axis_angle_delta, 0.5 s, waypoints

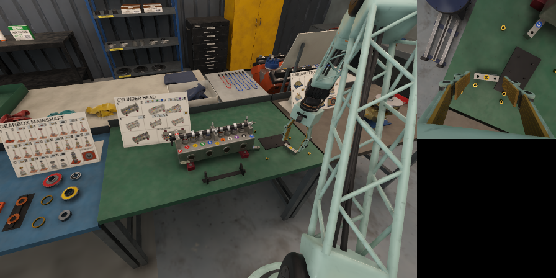R 666 -497 872, 0 2 -100, 95 32 0, 97. Base. Head -16 43. Camera 59 187 1621, 70 -20 -68, -28 -96 0

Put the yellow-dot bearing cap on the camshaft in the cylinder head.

position: 0.1 -0.1 -2.9; rotation: -0.99 -0.09 0.08 1.3
base: 0.0 0.0 0.0
